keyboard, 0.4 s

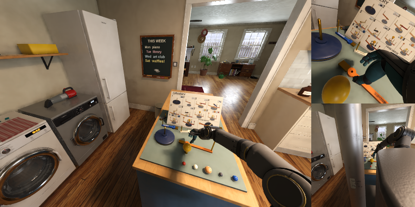R 240 551 503, -30 95 7, 23 0 97, 43, tips 13 11 105, 20 67 106, 5 67 105. Base. Head 17 29. Camera 1495, 0 48 88, 100 0 0

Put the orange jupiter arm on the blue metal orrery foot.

> a3 f13 w4 x2 thumb 0 1 0 index 0 -1 0 middle 0 -1 0
